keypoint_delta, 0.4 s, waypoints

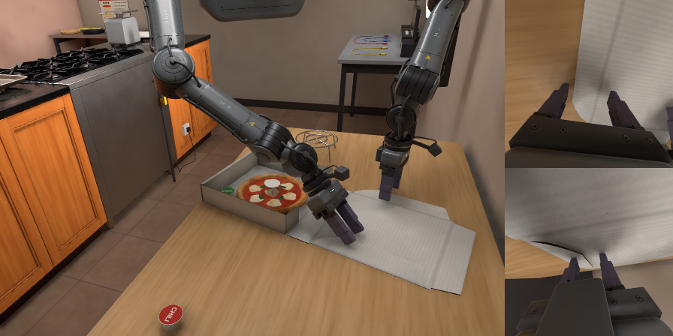R 207 538 656, 55 70 -45, 60 4 80, 40. L 349 531 825, -4 100 -6, -58 -7 -81, 72. Base. Camera 563, -2 48 88, 100 5 0

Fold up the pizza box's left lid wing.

R498508503502504508496502501 L502500506502501502502500502 B500500500
